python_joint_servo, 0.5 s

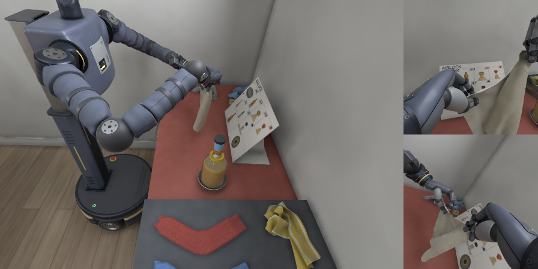R joints 74 45 -63 100 95 -51 -10, 566 -68 1114, 10 34 -94, 48 81 34, 0, tips 15 59 119, 24 47 124, 4 32 116, -10 43 56, -22 42 51. L joints 39 46 -53 122 7 -48 93, 563 81 1027, 42 -60 -68, -90 -16 -42, 0, tips 18 -35 126, 20 -47 120, 5 -35 93, -12 -81 122, -27 -83 109. Torso joints 729. Base. Camera 508 -848 1572, 5 72 -69, 100 0 8
right.servo_j([1.291, 0.784, -1.095, 1.751, 1.658, -0.899, -0.167])
right.gripper.move(0.000)
right.move_thumb(0.015, 0.059, 0.119)
right.move_index(0.024, 0.047, 0.124)
right.move_middle(0.004, 0.032, 0.116)
right.move_ring(-0.010, 0.043, 0.056)
right.move_little(-0.022, 0.042, 0.051)
left.servo_j([0.673, 0.806, -0.930, 2.137, 0.124, -0.833, 1.618])
left.gripper.move(0.000)
left.move_thumb(0.018, -0.035, 0.126)
left.move_index(0.020, -0.047, 0.120)
left.move_middle(0.005, -0.035, 0.093)
left.move_ring(-0.012, -0.081, 0.122)
left.move_little(-0.027, -0.083, 0.109)
torso.move(0.729)
base.move(0.000, 0.000, 0.000)

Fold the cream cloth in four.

right.servo_j([1.236, 0.838, -1.140, 1.896, 1.304, -0.759, 0.300])
right.move_thumb(0.021, 0.085, 0.100)
right.move_index(0.017, 0.028, 0.114)
right.move_middle(0.004, 0.028, 0.113)
left.servo_j([0.849, 0.913, -1.014, 2.142, 0.365, -0.805, 1.403])
left.move_thumb(0.016, -0.039, 0.124)
left.move_index(0.020, -0.043, 0.119)
left.move_middle(0.006, -0.033, 0.091)
left.move_ring(-0.012, -0.080, 0.122)
